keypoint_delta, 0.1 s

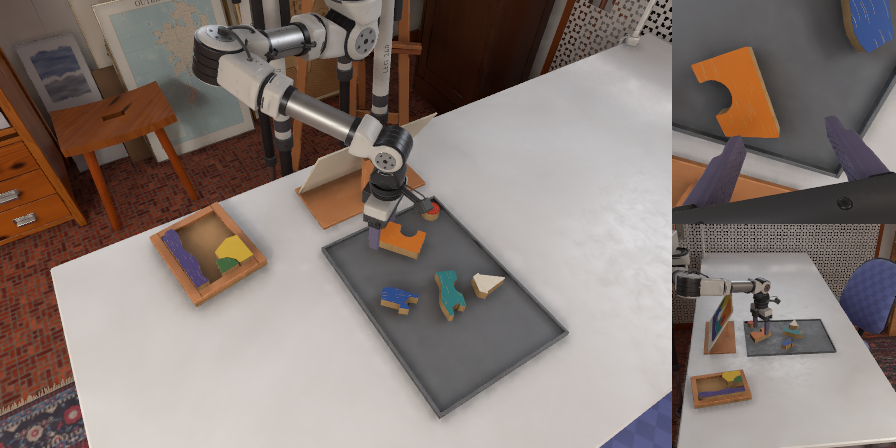R 94 767 629, 0 100 0, -46 0 -89, 75. Base. Camera 852, -1 77 64, 100 1 0

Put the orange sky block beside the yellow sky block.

R535509520497499502505500498 B500500500
